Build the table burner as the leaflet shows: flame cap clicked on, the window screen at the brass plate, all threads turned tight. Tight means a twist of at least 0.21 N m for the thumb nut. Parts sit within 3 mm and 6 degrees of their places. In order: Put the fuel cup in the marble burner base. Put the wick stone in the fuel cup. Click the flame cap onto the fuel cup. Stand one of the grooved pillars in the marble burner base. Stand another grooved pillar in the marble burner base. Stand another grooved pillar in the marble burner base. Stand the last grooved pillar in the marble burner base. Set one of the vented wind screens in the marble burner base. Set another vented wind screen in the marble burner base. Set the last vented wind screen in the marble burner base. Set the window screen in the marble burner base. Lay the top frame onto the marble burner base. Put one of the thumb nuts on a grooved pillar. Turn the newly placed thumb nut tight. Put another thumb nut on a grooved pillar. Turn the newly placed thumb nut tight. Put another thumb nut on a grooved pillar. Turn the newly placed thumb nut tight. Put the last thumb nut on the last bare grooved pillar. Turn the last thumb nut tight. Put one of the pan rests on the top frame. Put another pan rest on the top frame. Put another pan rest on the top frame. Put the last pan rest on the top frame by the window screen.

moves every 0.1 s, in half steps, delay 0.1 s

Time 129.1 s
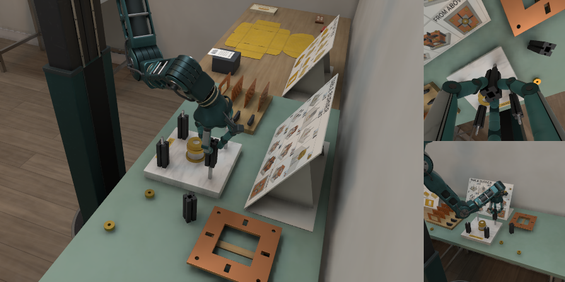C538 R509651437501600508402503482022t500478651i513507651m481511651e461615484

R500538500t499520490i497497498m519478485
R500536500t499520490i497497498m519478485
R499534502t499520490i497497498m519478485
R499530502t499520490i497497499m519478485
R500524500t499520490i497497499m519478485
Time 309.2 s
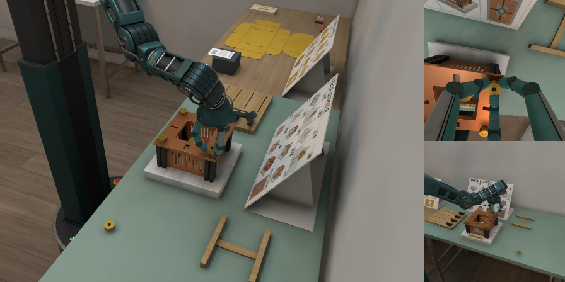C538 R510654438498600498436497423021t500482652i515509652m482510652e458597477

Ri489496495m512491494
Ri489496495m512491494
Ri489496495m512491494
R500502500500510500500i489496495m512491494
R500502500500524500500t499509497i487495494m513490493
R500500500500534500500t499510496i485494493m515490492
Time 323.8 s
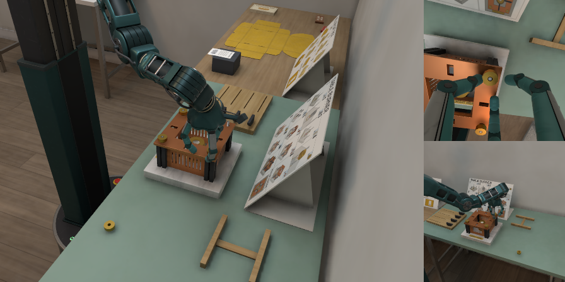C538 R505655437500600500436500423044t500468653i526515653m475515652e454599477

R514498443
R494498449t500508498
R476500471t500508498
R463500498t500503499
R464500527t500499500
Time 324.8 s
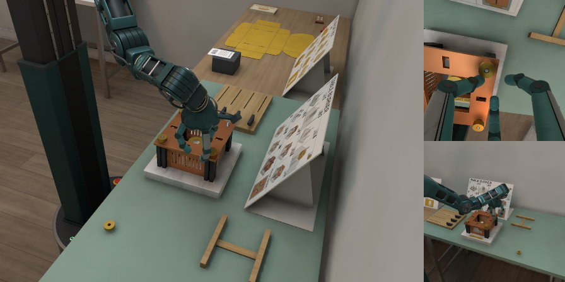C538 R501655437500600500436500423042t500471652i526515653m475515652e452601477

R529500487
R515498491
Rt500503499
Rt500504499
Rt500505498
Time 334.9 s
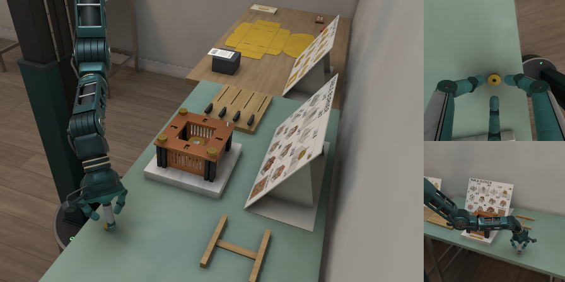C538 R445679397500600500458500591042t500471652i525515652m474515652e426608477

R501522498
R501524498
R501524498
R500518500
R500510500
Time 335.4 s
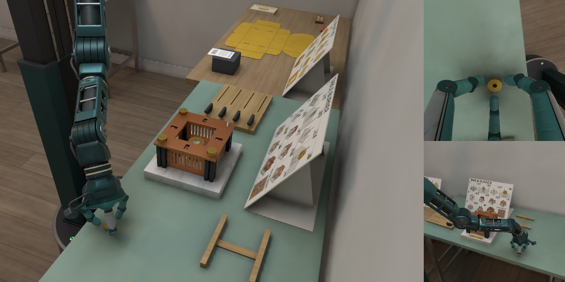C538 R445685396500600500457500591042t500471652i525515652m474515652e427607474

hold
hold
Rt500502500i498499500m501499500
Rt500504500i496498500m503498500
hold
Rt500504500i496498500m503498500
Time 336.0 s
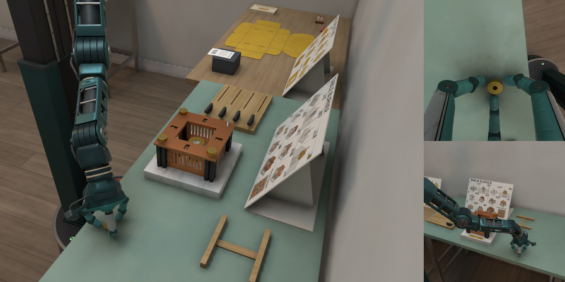C538 R445686396500600500457500590039t500473652i524514652m475514652e427606474

Rt500504500i496498500m503498500
Rt500504500i496498500m503498500
Rt500504500i496498500m503498500
Rt500504500i496498500m503498500
Rt500504500i496498500m503498500
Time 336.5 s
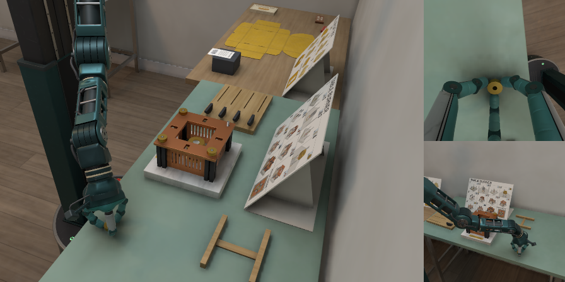C538 R445686396500600500457500590028t500478652i519511652m479512652e427606474

Rt500502500i499500500m503498500
Rt500502499i496498498m503498499
Rt500507497i490494495m509495496
Rt500511495i485491492m513492493
Rt500509496i488493494m510494495
hold
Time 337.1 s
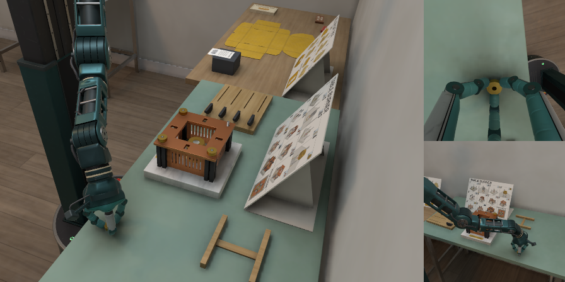C538 R445686396500600500457500590022t500481652i516510652m482510652e427606474

hold
R500496500
R500474500
R500452500
R499446502
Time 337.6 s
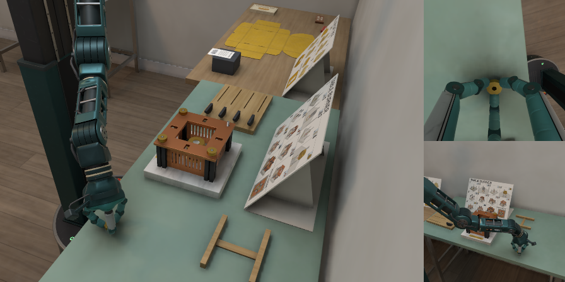C538 R445684396500600500457500591022t500481652i516509652m482510652e427607475

R499454502m510494495
R499474502t500510495i488493493m511493494
hold
Ri488493494
hold
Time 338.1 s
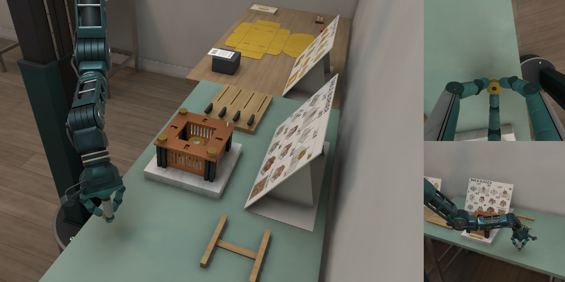C538 R445675397500600500458500591021t500481652i516509652m483510652e426609477

R502496501t500508496i490494495m509494495
R507472507500494500500
R518448516500484500500
R540436539500470500500t500509496i489493494m510494495
R561440561502458501500t500510495i487492493m512493494
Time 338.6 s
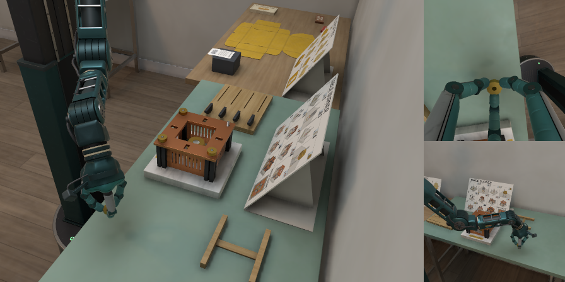C538 R447669398500600499453501588022t500481652i516509652m483510651e427610479

R576450575502446501500t500511495i486491492m513492493
R582462579502438501500t500512495i485491492m514491493
R585470583503432499500i485491492
R585472583503428499500i485491492
R586474582501424498500
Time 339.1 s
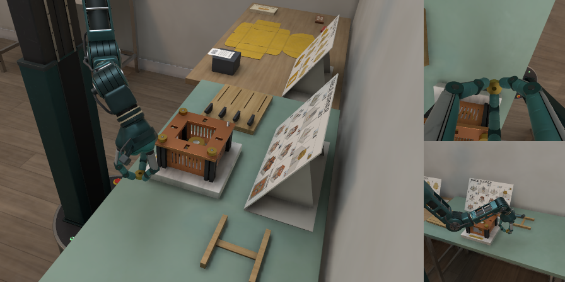C538 R466657417499600499416500554021t500481652i516509652m483510651e431615488

R585474583503420499500
R585474583503418499500
R586474582503420499500
R588472583503420499500
R585472583503422499500
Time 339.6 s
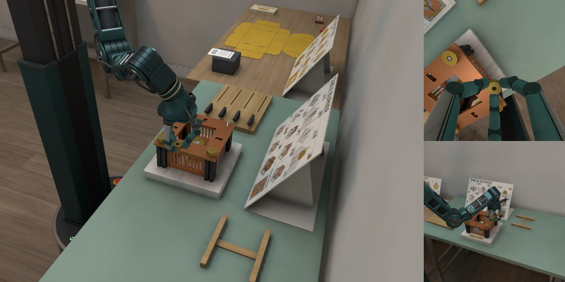C538 R486650437500600499400500492021t500481652i516509652m483510651e439614491

R587472584503426499500i486490492
R587474584501434498500i486490492
R587476584500442496500i486490492
R581484581500450496500i486490492
R570506569501458498500i486490492
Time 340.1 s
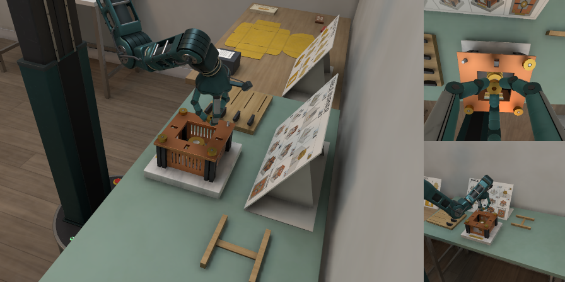C538 R511643462501600499430500429021t500481652i516509652m483510651e454609492

R554530553502466504500t500510495i488491494m511492494
R531540529502480504500t500509496i490492495m509493495
R511536509t500510495i489491494m511492494
R500522500t500512494i487490492m512491493
Rt500510495i488491493m511492494
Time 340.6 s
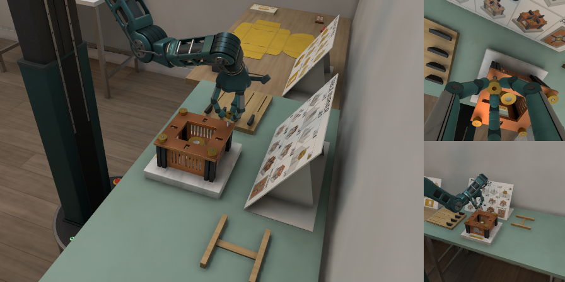C538 R523649474499600500450500413021t500481652i516509652m483510651e462606495

Rt500508497i491492495m508493496
Ri491492496m508493496
Ri491492495m508493495
R498502499i491492495m509493495
R497504498i491492494m508493495
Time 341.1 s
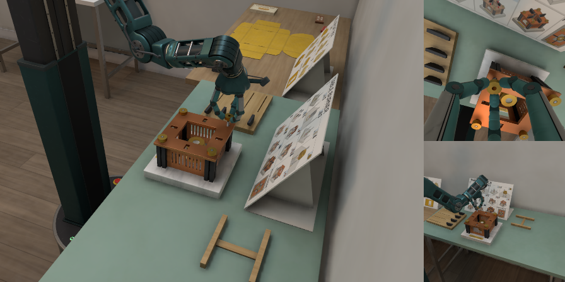C538 R523650474500600500450500413022t500481652i516509652m483510652e461606496

R498508499499500497500i491492495m508493496
R499510502t500509496i491492495m508493496
R499510502500500500500i491492495m508493496
R500510500i491492495m508493495
R501510498i491492495m509493495
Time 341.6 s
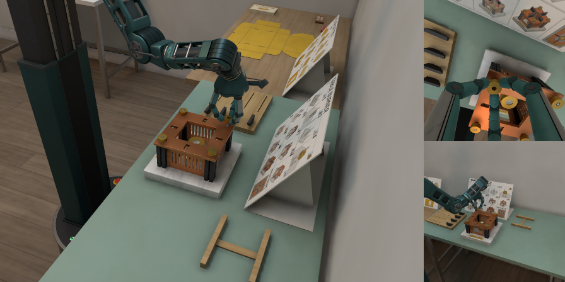C538 R522652473501600500450501413022t500481652i516509652m483510652e460607496

R500510500i491492495m508493495
Ri491492495m508493496
Ri491492495m508493496
Ri491492495m508493496
Ri491492495m508493496
R500500500500502500500i491492495m508493496
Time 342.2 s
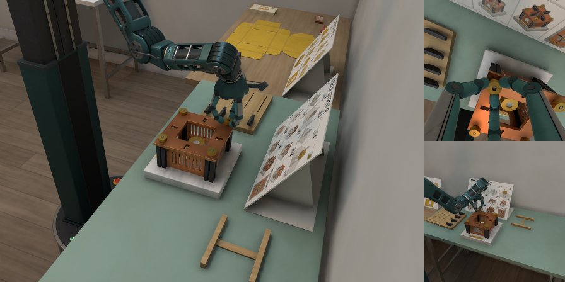C538 R522654473501600500450500413022t500481652i516509652m482510651e460607496

R500500500500516500500i491492495m508493496
R500500500500530500500i491492495m508493496
R500500500500536500500i492492495m508493495
R500500500500538500500t500507497i494494497m506494497
R500500500500538500500t500502499i498498499m502498499
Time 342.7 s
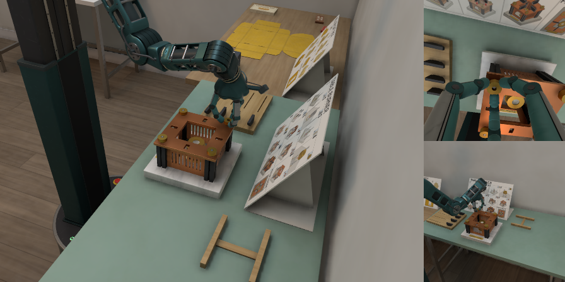C538 R522654473500600500433500426022t500481652i516509652m482510651e458609498

R500500500500534500500t500499500i501500500m499500500
R500500500500522500500t500499500m499501500
Rt500498500i501501500m498501500
R498500499t500498500i502501500m498501500
Rt500494500i506503500m495503500
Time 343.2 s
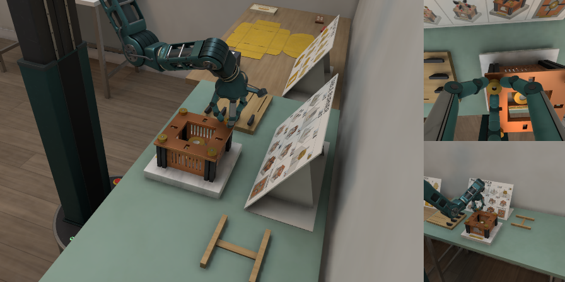C538 R522654473500600500419500441026t500479652i518510652m480511652e455612500

R496500500t500493500i507504500m495503500
R494500499t500494500
R492500497
R494500499m499501501
R494500499t500499500
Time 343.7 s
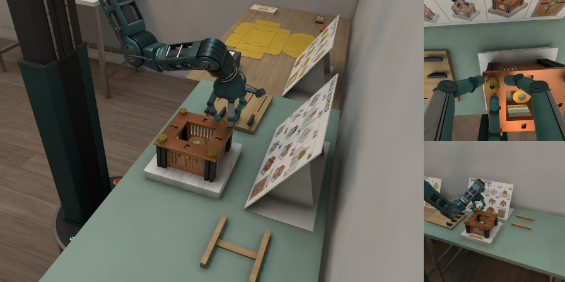C538 R521654473500600500419501441040t500471652i525514652m475514652e454612500

R494502499
R494502499
R494500499
R494500499
R494500494t500501500
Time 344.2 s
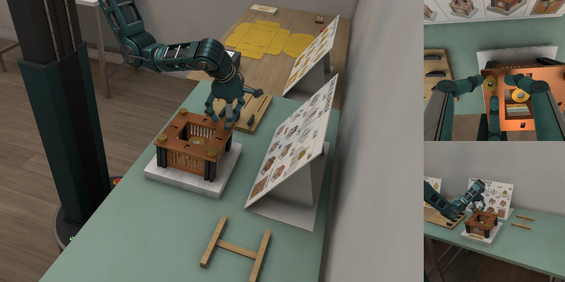C538 R519654473501600500419501441042t500469652i525515652m475515653e453613500

R500500474499498502500t500502500
R502500452
R493500446500498500500t500506499
R479502459500496500500t500509498
R468500487t500509498
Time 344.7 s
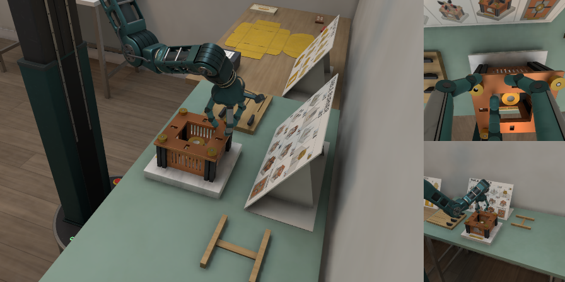C538 R519654464500600500420500440043t500468653i525515652m475515653e455610496

R466498517500496500500t500502499
R475498544500496500500t500498500
R489500556500496500500
R507502554t500494502
R522504537499496502500t500492503
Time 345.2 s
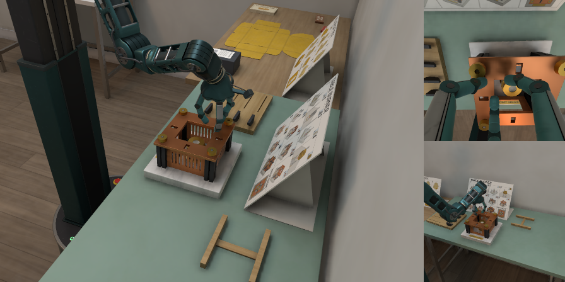C538 R512654471501600500422501437038t500476651i525515652m475515653e450614500

R532502508499496502500t500496501
R535500482502496501500t500499500
R528498459501496498500t500501500
R516500444501496498500
R498500447500496500500t500505499
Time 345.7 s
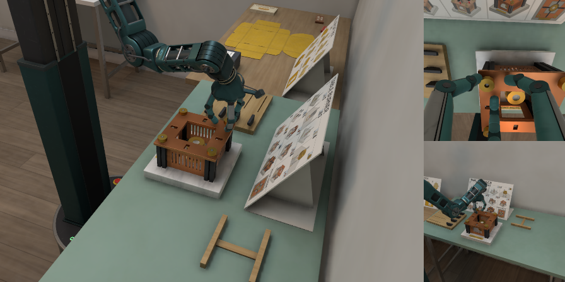C538 R520654470500600500425500434045t500465654i525515652m475515653e455611498

R481500458t500507498
R468500487500496500500t500507498
R464500516498496499500t500502499
R470500540498496499500t500499500
R482502555499496502500
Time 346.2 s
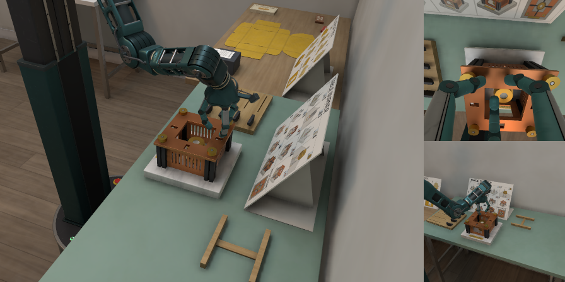C538 R514654464501600500427500432039t500475651i525515652m475515653e454611495

R501502555501496503500t500493502
R519502542502496501500t500492503
R532502513500496500500t500494502
R535502489500496500500t500499500
R524500484t500501500
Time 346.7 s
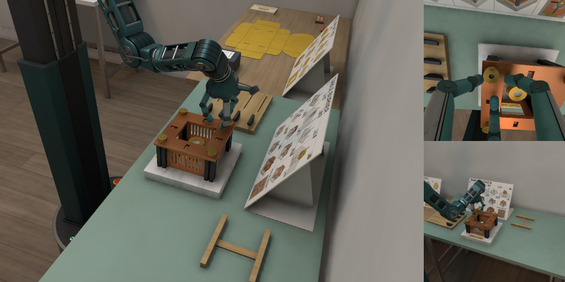C538 R517655473500600500429500429043t500469653i525515652m475515653e452613500

hold
Rt500503499
Rt500504499
R500500496t500505499
R507498474500498500500t500505499
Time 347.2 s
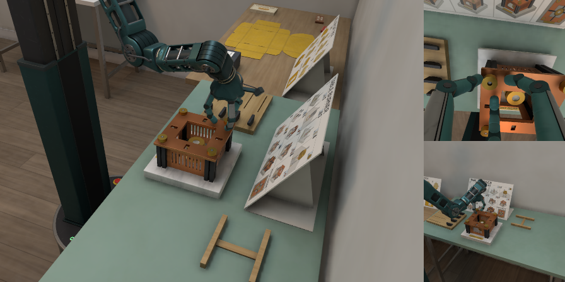C538 R519655472500600500430500429043t500468653i525515652m475515653e455611499

R511498452
R500498446500498500500t500507498
R482500456500496500500t500509497
R468500483t500508497
R465498511500496500500t500501500
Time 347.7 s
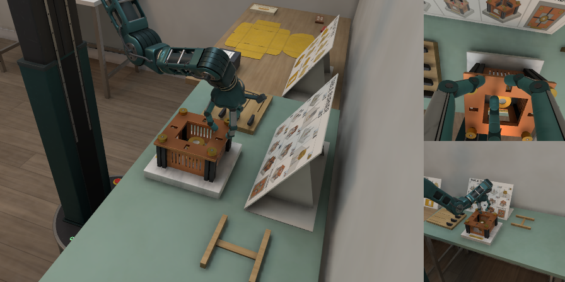C538 R519655462500600500432500427040t500473652i525515652m475515653e457607493

R469498539t500497501
R480500551499496502500
R498502553502494501500t500494502
R515502540t500493502
R529502513500496500500
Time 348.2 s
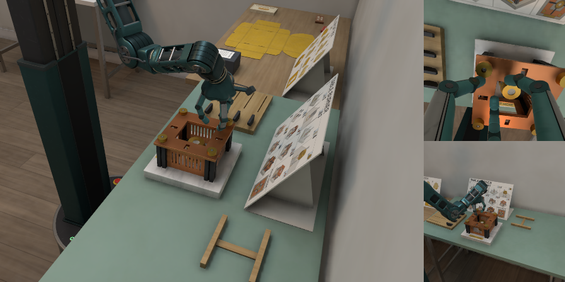C538 R513654472500600500434501425041t500472652i525515652m475515653e452613498

R536502487t500499500
R534500464500496500500t500501500
R527498449500496500500
R509500444
R489500453500498500500t500508498
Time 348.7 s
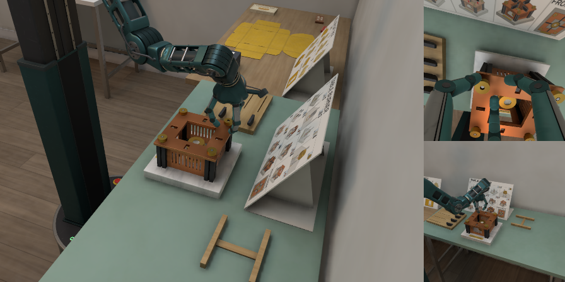C538 R522654467500600500437500422045t500465654i525515652m475515653e459607494

R469500481500496500500t500508498
R464498508498496499500t500503499
R464500534498496499500t500499500
R473500551500496500500
R492502554502496501500t500494502
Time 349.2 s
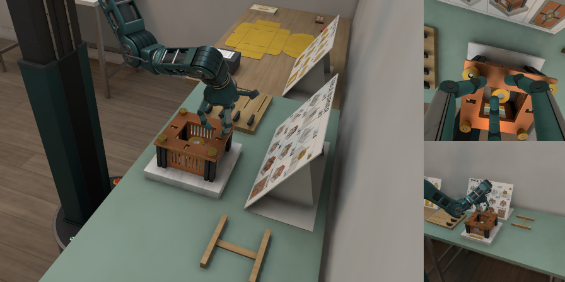C538 R514654466501600500439500421038t500476651i525515652m475515653e455609494

R511504542501496503500t500493502
R528502515499496502500
R539500491500496500500t500499500
R537500467t500501500
R531500451500496500500
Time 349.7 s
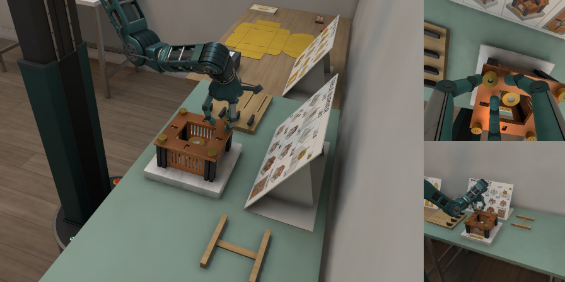C538 R519655471500600500442500418044t500467653i525515652m475515653e456610497

R511500448500496500500t500505499
R491500454t500508498
R470500479500496500500t500507498
R464498506t500503499
R464498532498496499500t500499500
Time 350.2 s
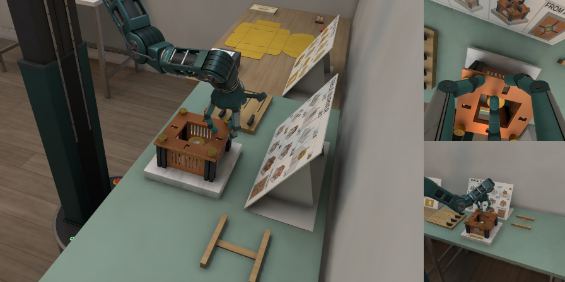C538 R518655462500600500445500416040t500473652i525515652m475515653e460604490

R469502549500496500500
R488504554502496501500t500494502
R508504545502496501500t500492503
R529500518499496502500
R538500493499496502500t500499500
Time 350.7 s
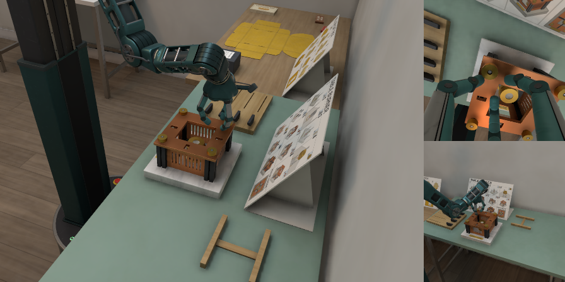C538 R515655472500600500448500415042t500470653i525515652m475515653e455611497

R538500469500496500500t500501500
R533500455501496498500
R516500448t500505499
R496500453500498500500t500508498
R473500476500496500500t500507498
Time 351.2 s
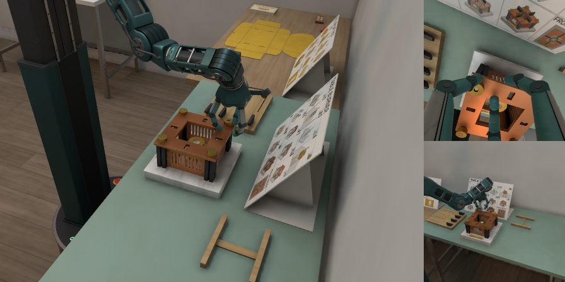C538 R523655464500600500451500413043t500469653i525515652m475515653e463603491

R463498503498496499500t500503499
R460500530498496499500t500499500
R466502547
R482502552502496501500t500493502
R503502544502496501500t500491503
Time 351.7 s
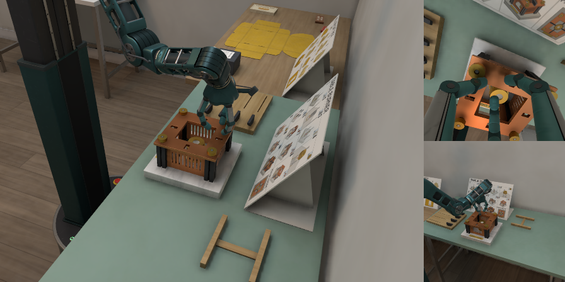C538 R514655467501600500453500412038t500476651i525515652m475515653e457608493

R527502521499496502500
R537502502499496502500t500499500
R528500494t500502500
Rt500502499
Rt500503499
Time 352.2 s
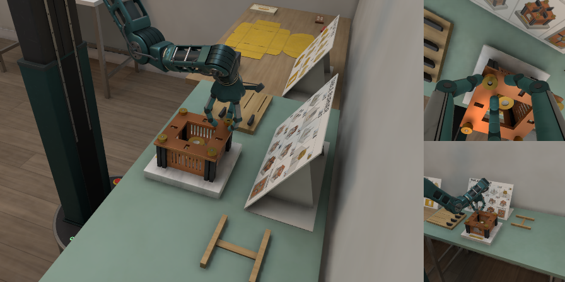C538 R520655471500600500456500410043t500468653i525515652m475515653e460607495

hold
R500500496t500504499
R512500477t500504499
R525498456t500505499
R517498447
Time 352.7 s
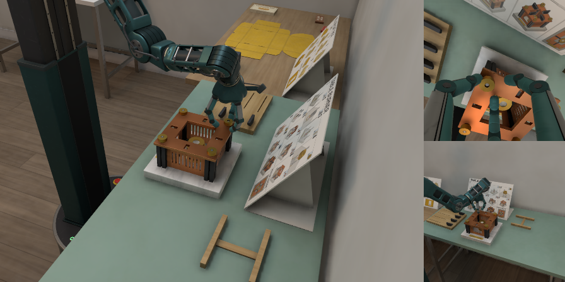C538 R521655469500600500457500410045t500465654i525515652m475515653e461606494

R497500451t500510498
R474500474t500509498
R460498504t500502499
R458500530t500497500
R465500544t500496501
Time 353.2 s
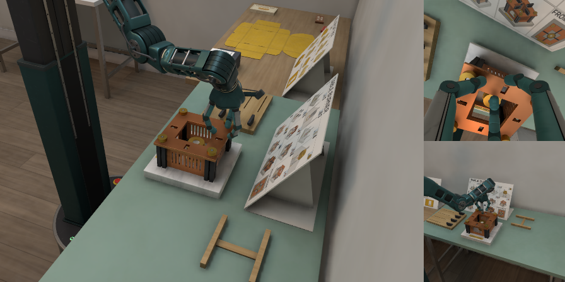C538 R519655462500600500456500410039t500475652i525515652m475515653e461603489

R483502551t500494502
R504502543t500494502
R525502520502500501500
R537502497t500499500
R540500473t500501500
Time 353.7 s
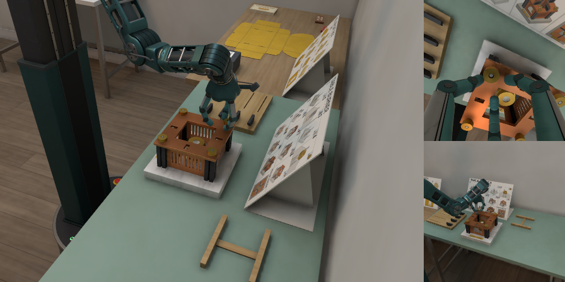C538 R517655472500600500456500410042t500470653i525515652m475515653e457609496

R536498457
R521500447
R499500452t500508498
R474500474t500508498
R458500500t500503499
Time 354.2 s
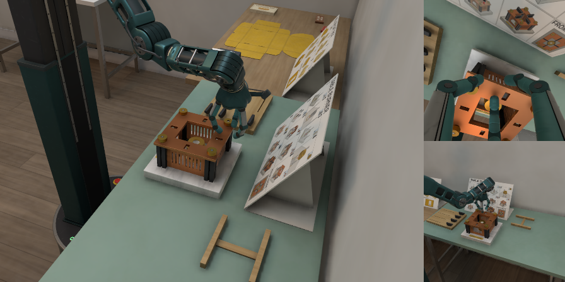C538 R522655462500600500456500410042t500471653i525515652m475515653e464601489

R455500526t500499500
R464500546
R483502553
R503502544t500494502
R525502520
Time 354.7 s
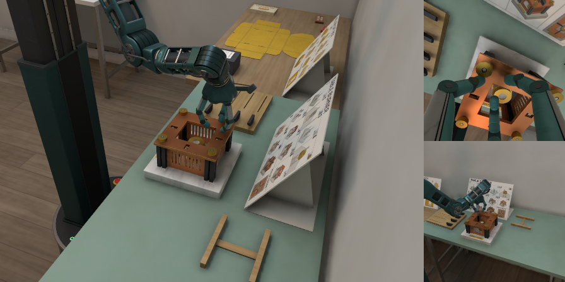C538 R514655470500600500456500410041t500471652i525515652m475515653e456609495

R540502496t500499500
R541500471t500501500
R536498457
R520498449t500506499
R499500452t500509498
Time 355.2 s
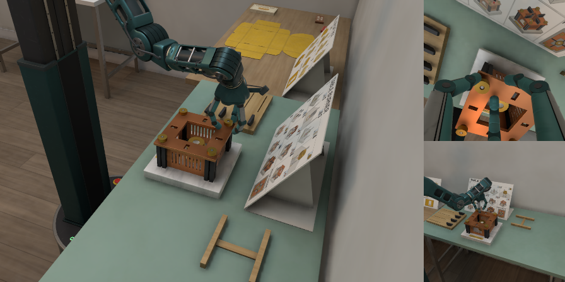C538 R523655467500600500456500410046t500465654i525515652m475515653e463603492

R474500474t500508498
R458500500t500502499
R455500526t500499500
R463500545t500497501
R482502552t500494502
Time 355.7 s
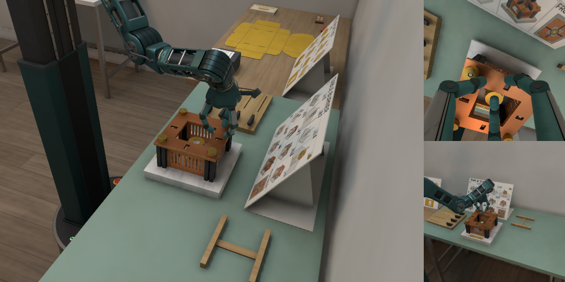C538 R515655464501600500456500410038t500476651i525515652m475515653e459605491

R506502544t500493502
R525500520t500498500
R537500497t500501500
R540500473
R536500457
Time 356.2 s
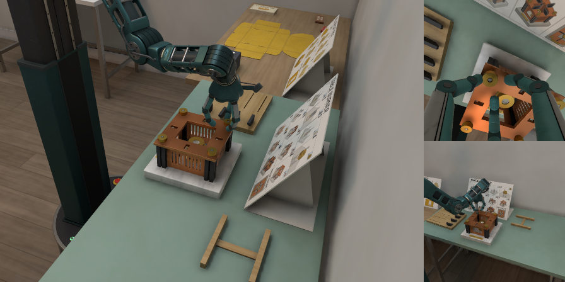C538 R519655471500600500456500410044t500468653i525515652m475515653e459608495

R520500449
R497500451t500508498
R473500471t500508497
R460498501
R457498527t500499500
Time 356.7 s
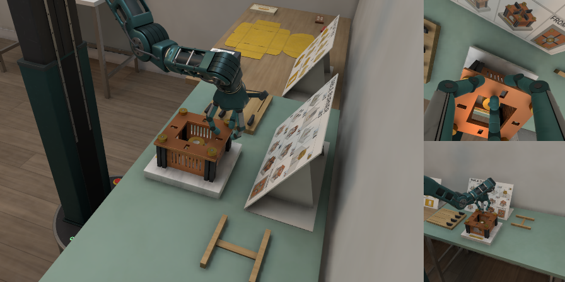C538 R520655462500600501456500410040t500473652i525515652m475515653e463601488

R465500544
R483502551t500495502
R503502544t500493503
R525502520t500498501
R535502501
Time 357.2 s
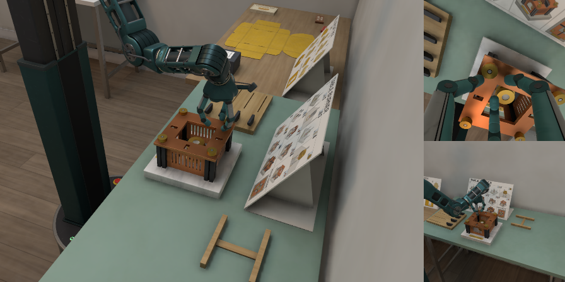C538 R515655472500600500456500410042t500470653i525515652m475515653e456610496

R526500493
Rt500502499
hold
Rt500504499
R503498495t500504499
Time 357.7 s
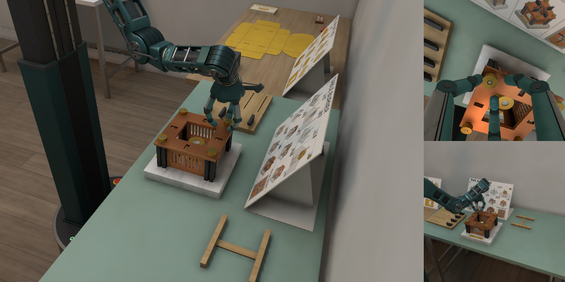C538 R519655471500600500456500410043t500468653i525515652m475515653e460607495

R516498477
R527498456t500505498
R519500446
R499500452t500510497
R473500476
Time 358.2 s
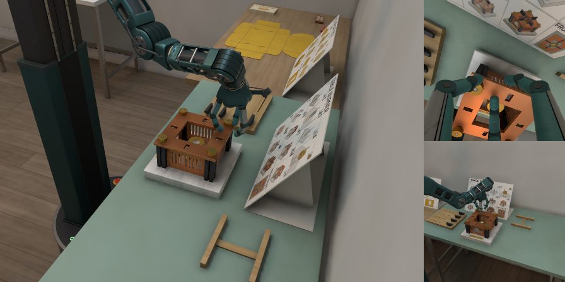C538 R523655464500600500456500410041t500471652i525515652m475515653e464601490

R458498502t500500501
R456500529t500497501
R465500544
R484502549t500495501
R506502544t500493502
